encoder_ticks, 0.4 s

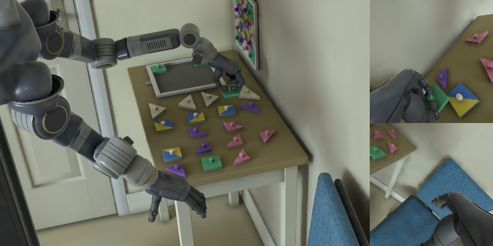R joints -36 36 91 133 -4 -112 -64, 342 -319 92, 0 0 -100, 100 0 0, 96, tips 15 -12 123, 21 106 124, 4 106 125, -13 107 122, -28 104 102. L joints 45 59 -66 67 56 -57 -6, 645 268 52, 4 -1 -100, -95 31 -4, 3, tips 18 -33 106, 18 -59 108, 7 -43 70, -10 -41 62, -22 -39 57. Torso joints 528. Base. Camera 227 -1346 1001, 13 83 -54, 97 -21 -9
1635,2457,3087,3558,2000,779,1319,96,15,-12,123,21,106,124,4,106,125,-13,107,122,-28,104,102,2561,2718,1295,2814,2683,1395,1983,3,18,-33,106,18,-59,108,7,-43,70,-10,-41,62,-22,-39,57,528,0,0,2048

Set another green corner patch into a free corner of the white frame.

1632,2456,3089,3557,2001,780,1319,96,15,-12,123,21,106,124,4,106,125,-13,107,122,-28,104,102,2653,2730,1327,2749,2793,1380,1789,2,17,-33,105,18,-57,107,7,-43,71,-10,-41,62,-21,-39,56,529,0,0,2048
